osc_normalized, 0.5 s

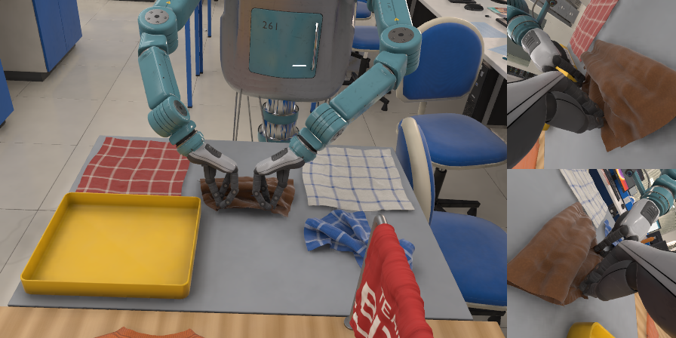R 618 -90 25, 25 8 -96, -7 100 7, 0, tips 11 43 124, 20 43 123, 4 51 126. L 607 19 25, 25 1 -97, -12 99 -2, 0, tips 14 -39 125, 22 -50 125, 4 -49 125. Base. Camera 1446 62 685, -82 -8 -56, -13 99 5

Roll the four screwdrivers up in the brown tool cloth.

[-0.063, -0.005, 0.123, 0.000, 0.000, 0.000, 1.00, 0.000, 0.000, 0.000, 0.000, 0.000, 0.000, 0.000, 0.000, 0.000, -0.065, -0.005, 0.124, 0.000, 0.000, 0.000, 1.00, 0.000, 0.000, 0.000, 0.000, 0.000, 0.000, 0.000, 0.000, 0.000, 0.000, 0.000, 0.000]
